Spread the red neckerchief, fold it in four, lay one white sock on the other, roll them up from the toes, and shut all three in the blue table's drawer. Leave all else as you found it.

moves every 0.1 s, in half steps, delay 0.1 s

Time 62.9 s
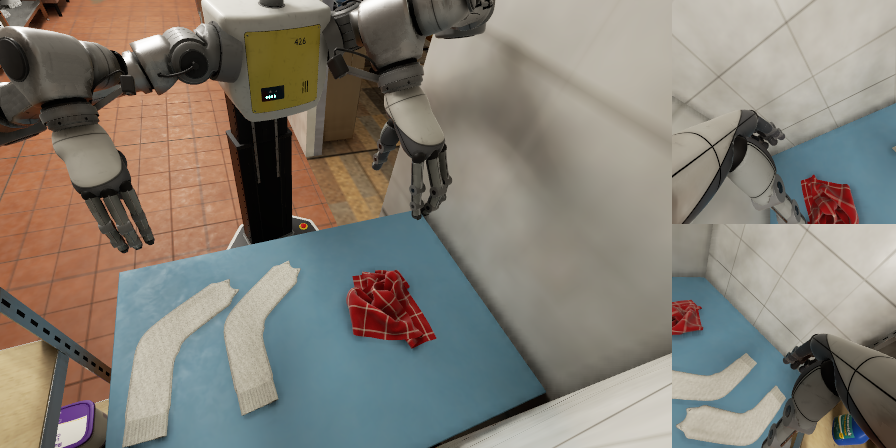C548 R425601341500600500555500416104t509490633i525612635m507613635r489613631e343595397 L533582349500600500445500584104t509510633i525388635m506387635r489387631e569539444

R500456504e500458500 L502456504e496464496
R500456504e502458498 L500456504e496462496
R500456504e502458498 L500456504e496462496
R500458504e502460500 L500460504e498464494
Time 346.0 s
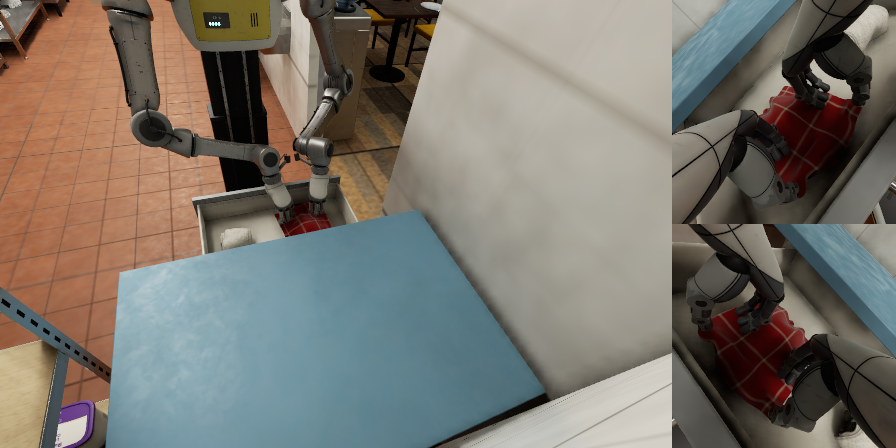C548 R469723459485597519560524424040t514523635i525579635m507578636r488579631e379638454 L499723472499597524495476597039t514477634i525421635m507421635r488421631e516643566

R498508502 L498508500
R498510502 L498508502
R498508502 L498508502
R498508500 L498508502
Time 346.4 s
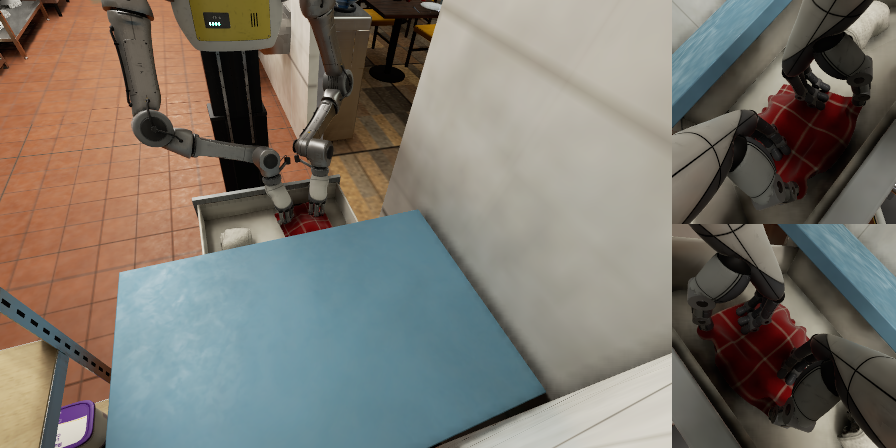C548 R470725459485597519560524424040t514523635i525579635m507578636r488579631e380638455 L499725472499597524495476597039t514477634i525421635m507421635r488421631e515643566

R498508500 L498508500
R498508500 L498508500
R498508502e508498497 L498508500
R500508502 L498508502
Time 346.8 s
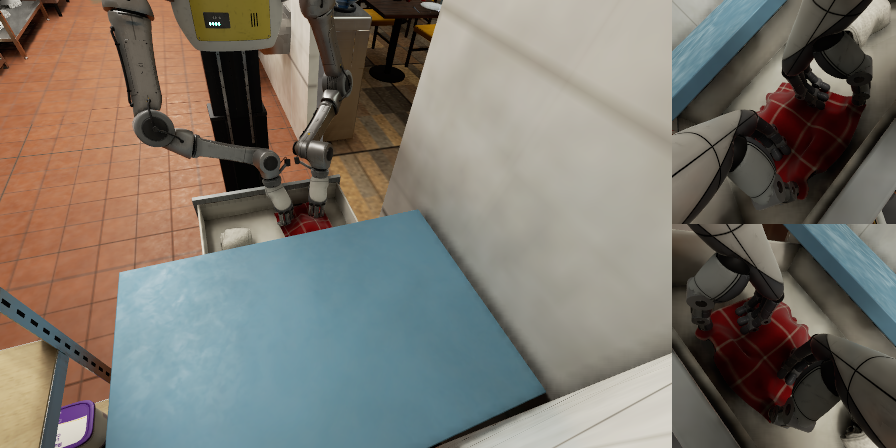C548 R469727459485597519560524424040t514523635i525579635m507578636r488579631e380638455 L499727472499597524495476597039t514477634i525422635m507421635r488421631e514644565

R500508500 L498506502
R498510500m500501500 L498508502
R498498502 L498498500
L500498502m500500501
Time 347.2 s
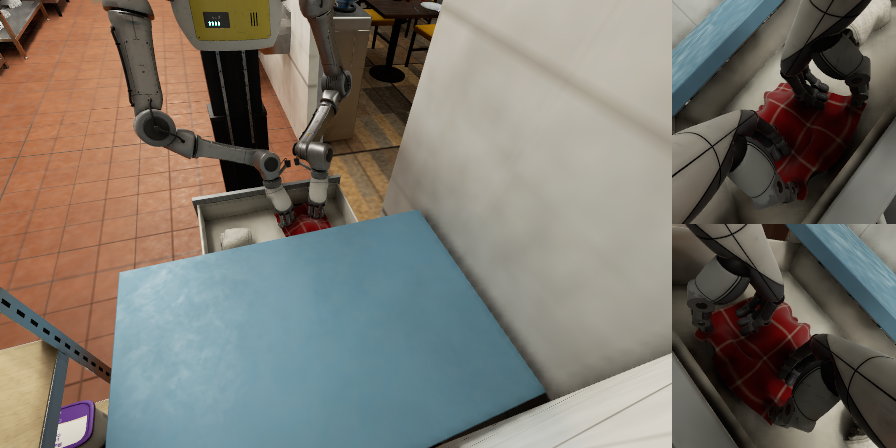C548 R470727459485597519561524424039t514523635i525578635m507578635r488579631e381638455 L499728471498597524495476597039t514477634i524422635m506421635r488421631e514644565

Rm500502501 L500498502
Rm500501500
hold
hold
R498502496 L502502496i501499500
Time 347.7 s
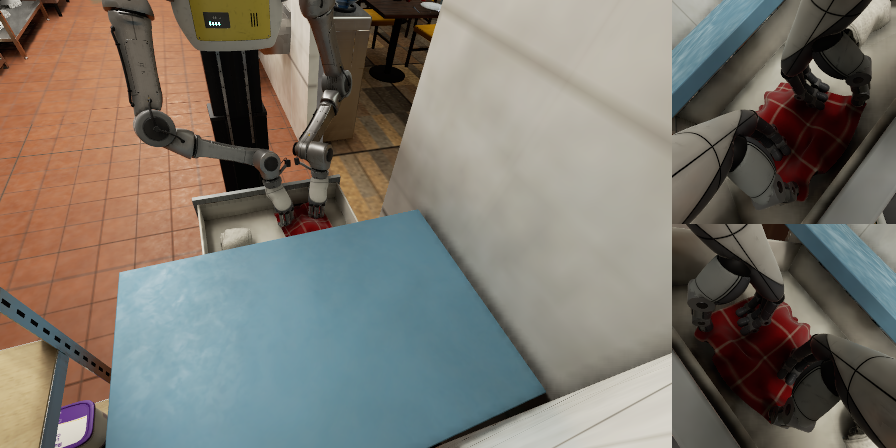C548 R470728459485597519560524424039t514523635i525578635m506578635r488579631e381638455 L499728472499597524495476597039t514477634i525422635m507421636r488421631e514644565

R499504490500498500500 L505502488502500498500
R503504480i501502501 L506502477
R506502474m500502501 L508502471i500497501m500499500
R510502469 L510502471
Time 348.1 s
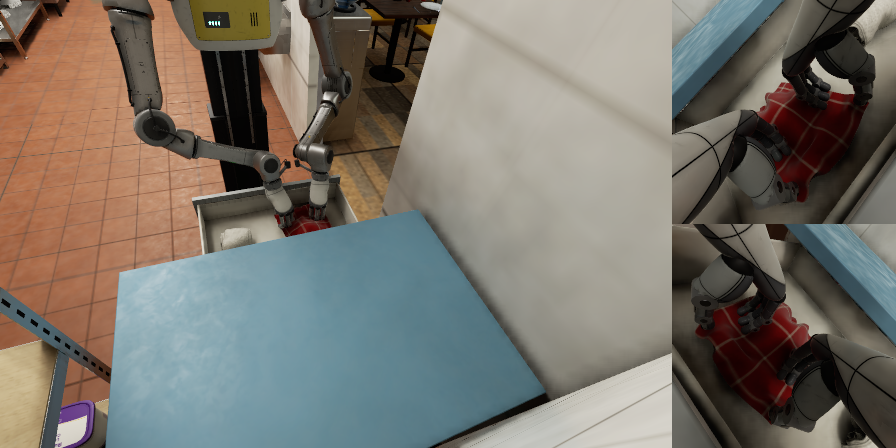C548 R471728455485597519561524425038t514523635i525576635m506578635r488579631e382637454 L501728467499597524495476597038t514477634i525424635m506422635r488421631e515644561

R510502469i500505501m500503501 L512500471i500496501m500498500
R510502469 L512502471i500495501
R510502469 L512502471m500498500
R508502469i500506501m500503501e517490487 L510500471i500494501
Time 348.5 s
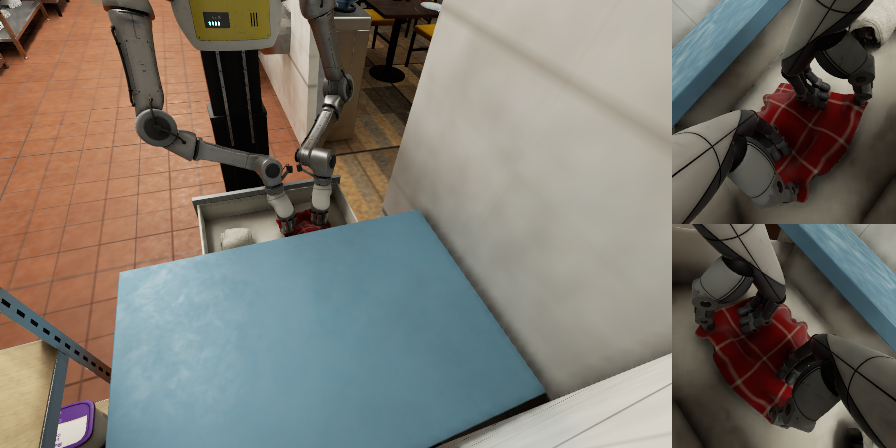C548 R473728450485597519561524425038t514523635i525577635m506578635r488579631e384636452 L503728461499597524495476597038t514477634i525424635m507421635r488421631e516645555

R506502474e515490487 L508500475
R503502484 L505502484i500494501
R500504494i501506501 Li500494501m500500501
Lm500501500
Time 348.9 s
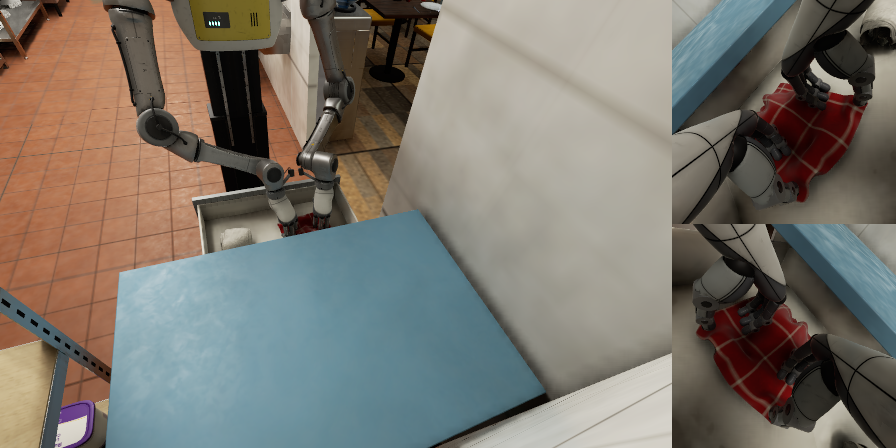C548 R475728446485597519561524425039t514523635i525578636m506579635r488579631e386635450 L504728458499597524495476597039t514477634i524423635m506421635r488421631e517645552

hold
R496500500i501506500 L500498502500500500500i501494501
R494482504494502496500 L498482506492500501500
R493464511485504491500 L497462512482498499500i501495500
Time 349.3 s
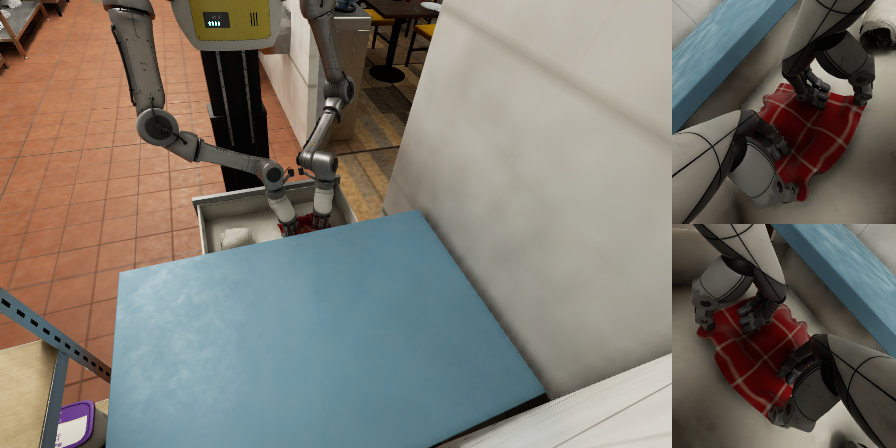C548 R474726446487598516561520423043t514523635i526583636m506581636r488579631e385635450 L504726458499598521495479598041t514477634i525417636m506421635r488421631e517644554

R489454519479504485500i500499500m500499500 L494452523474496498500i500501499
R488458525479504483500i499496500 L492456527472494498500i500504499
R489474519485504487500i499496500 L493474519482496497500
Li500503500
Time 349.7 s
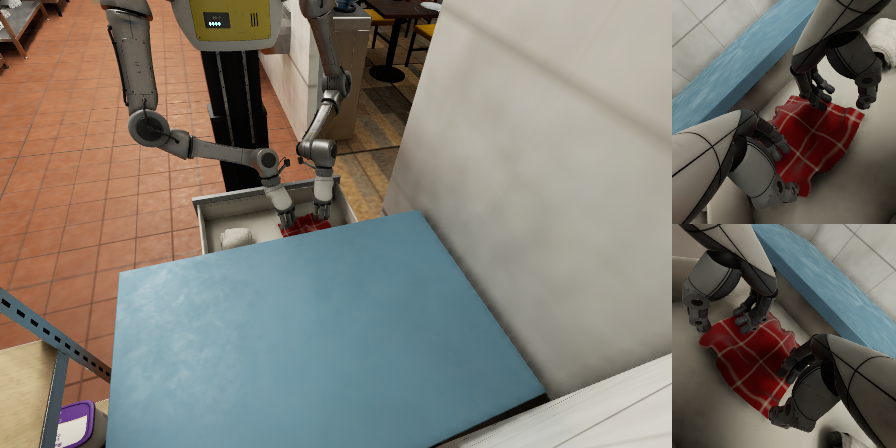C548 R473719450497600504560505420041t514523635i525580636m506580636r488579631e377638454 L503718462500600506492494600040t514477634i525420635m506422635r488421631e513644567

Ri500499500
Rm500499500
hold
hold
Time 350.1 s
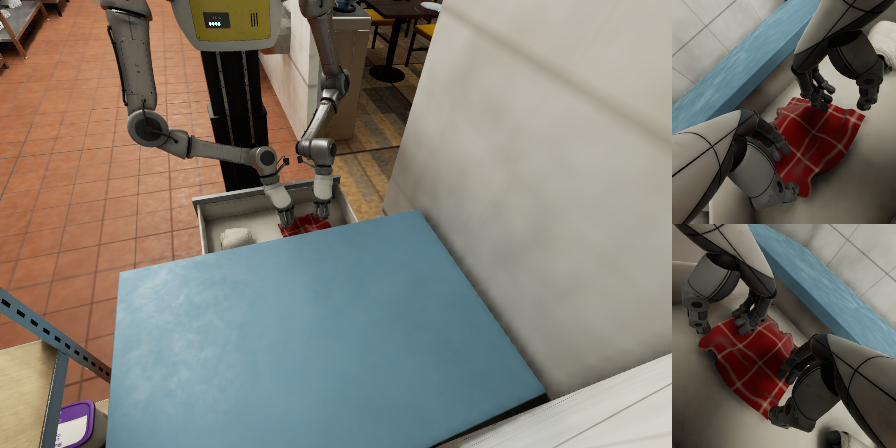C548 R473719449497600504560505420040t514523635i525579636m506579636r488579631e377638454 L504719461500600506492494599039t514477634i525421635m506422635r488421631e513644567

R498496504
R498498504e503496492 L498496502
R498498502e503496492 L498498502
Re502498496
